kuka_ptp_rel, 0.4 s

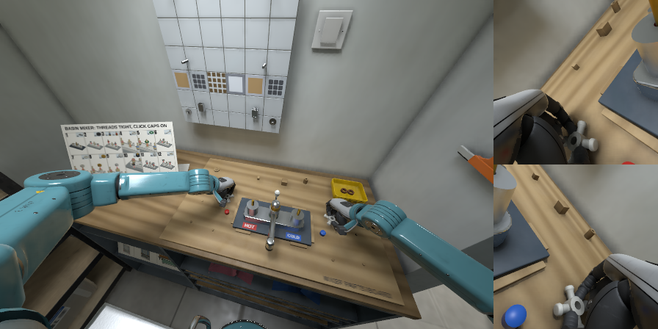R joints 45 44 -58 99 34 -56 35, 525 -208 13, 0 0 -100, 96 29 0, 8, tips 18 30 107, 18 62 108, 6 44 69. L joints 66 47 -88 99 33 -49 58, 527 199 13, 0 0 -100, -97 24 0, 8, tips 18 -30 107, 19 -62 108, 6 -44 69. Torso joints 315. Base. Camera 146 20 577, 72 18 -67, 24 -97 0

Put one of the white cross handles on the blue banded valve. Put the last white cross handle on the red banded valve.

R: PTP_REL {A1 0.89, A2 0.76, A3 0.56, A4 1.98, A5 1.05, A6 -1.95, A7 0.15}
R: GRIP(0.0)
R: SET_middle({middle_x 0.0, middle_y 0.0, middle_z -2.3})
L: PTP_REL {A1 1.27, A2 0.98, A3 0.55, A4 2.04, A5 1.52, A6 -1.63, A7 -0.61}
L: GRIP(0.0)
L: SET_middle({middle_x 0.0, middle_y -0.1, middle_z -3.1})
